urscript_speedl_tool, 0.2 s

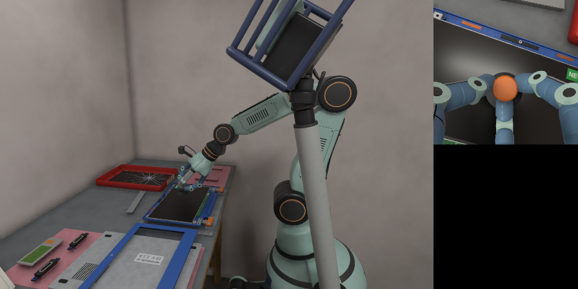R -119 368 790, -61 79 6, 30 16 94, 18, tips 0 -19 146, 16 8 146, -13 6 146. Base. Camera 435, 0 26 97, 100 -2 0

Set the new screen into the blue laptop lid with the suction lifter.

speedl(in_tool([-0.040, 0.010, 0.043, 0.34, -0.04, 0.21]), a=5)
rq_move(250)
set_thumb([0.000, 0.000, 0.000])
set_index([0.000, 0.000, 0.000])
set_middle([0.000, 0.000, 0.000])
set_base([0.000, 0.000, 0.00])
